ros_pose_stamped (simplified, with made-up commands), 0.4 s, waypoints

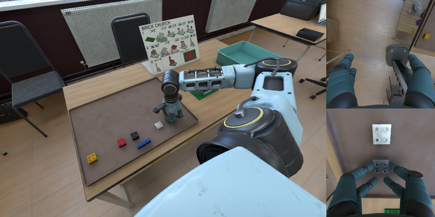R 359 -360 26, -1 -9 -100, 99 -16 0, 26, tips 19 -21 131, 19 22 131, -19 14 129, -19 -14 129. L 397 338 314, 0 0 -100, 0 -100 0, 112, tips 19 66 131, 19 -66 131, -19 -66 131, -19 66 131. Head -44 50. Camera 108 -54 556, 46 -45 -77, -70 -72 0
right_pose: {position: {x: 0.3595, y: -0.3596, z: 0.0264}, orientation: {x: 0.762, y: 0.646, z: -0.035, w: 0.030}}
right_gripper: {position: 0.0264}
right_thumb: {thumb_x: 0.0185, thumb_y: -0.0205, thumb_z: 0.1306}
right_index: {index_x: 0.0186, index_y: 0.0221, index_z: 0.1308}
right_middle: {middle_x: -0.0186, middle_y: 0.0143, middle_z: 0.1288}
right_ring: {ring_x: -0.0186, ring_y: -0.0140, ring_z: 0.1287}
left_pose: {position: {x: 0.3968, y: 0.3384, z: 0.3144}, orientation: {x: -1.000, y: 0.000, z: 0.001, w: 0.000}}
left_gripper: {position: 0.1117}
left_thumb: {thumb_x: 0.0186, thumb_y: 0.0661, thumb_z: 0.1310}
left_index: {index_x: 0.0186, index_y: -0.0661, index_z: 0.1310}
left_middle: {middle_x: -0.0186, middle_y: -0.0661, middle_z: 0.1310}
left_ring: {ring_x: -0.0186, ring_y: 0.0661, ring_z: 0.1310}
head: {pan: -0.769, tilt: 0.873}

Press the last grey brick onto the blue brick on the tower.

right_pose: {position: {x: 0.3596, y: -0.3592, z: 0.0334}, orientation: {x: 0.762, y: 0.646, z: -0.035, w: 0.030}}
right_gripper: {position: 0.0095}
right_thumb: {thumb_x: 0.0185, thumb_y: -0.0005, thumb_z: 0.1221}
right_index: {index_x: 0.0186, index_y: -0.0102, index_z: 0.1152}
right_middle: {middle_x: -0.0186, middle_y: -0.0069, middle_z: 0.1182}
right_ring: {ring_x: -0.0186, ring_y: 0.0072, ring_z: 0.1181}
left_pose: {position: {x: 0.3964, y: 0.3377, z: 0.3146}, orientation: {x: -1.000, y: 0.000, z: 0.001, w: -0.001}}
